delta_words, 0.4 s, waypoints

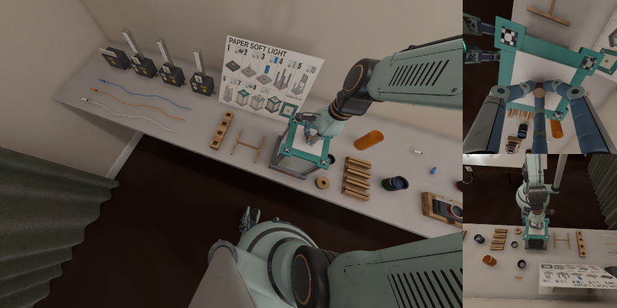R 282 486 252, 0 100 1, 56 -1 83, 16, tips 0 -17 146, 13 7 146, -14 7 146. Base. Camera 702, 0 93 36, 100 0 0

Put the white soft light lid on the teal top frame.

R down 1 open 11t500494500i506504500m494503500 B500500500
